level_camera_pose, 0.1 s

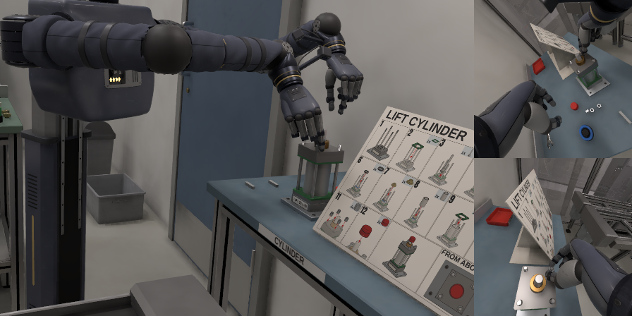R 203 261 1142, 40 92 4, 11 0 -99, 0, tips 15 35 124, 16 58 125, 7 44 71, -10 40 63, -21 40 57. L 273 211 1357, 0 100 0, -46 0 89, 12, tips 15 -28 124, 15 -66 126, 7 -43 74, -10 -40 66, -22 -39 59. Base. Camera 427, 2 26 97, 100 -9 0
R551565536540592504511500401000t500500500i500500500m500500500r500500500l500500500 L568553589500600500454500589012t500500500i500500500m500500500r500500500l500500500 B500500500

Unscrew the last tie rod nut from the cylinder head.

R551565535532593515544500410000t502515495i503482493m500500498r500500498l500501498 Li500501500l500500499
